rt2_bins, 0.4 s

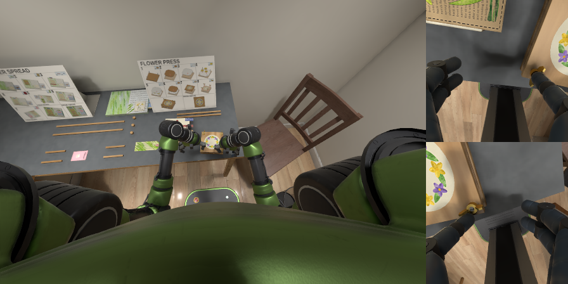R 351 -100 50, 0 0 -100, -26 -96 0, 58, tips 0 -37 145, 12 38 146, -12 37 147. L 383 81 61, 1 6 -100, 1 -100 -6, 88, tips 0 54 146, 12 -52 147, -12 -52 147. Base. Camera 86 -3 782, 41 -4 -91, -9 -100 0

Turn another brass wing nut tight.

0 130 127 127 128 128 128 136 128 127 128 128 128 128 128 128 128 128 128 128 128 128 128 57 128 127 128 128 128 128 128 128 128 128 128 128
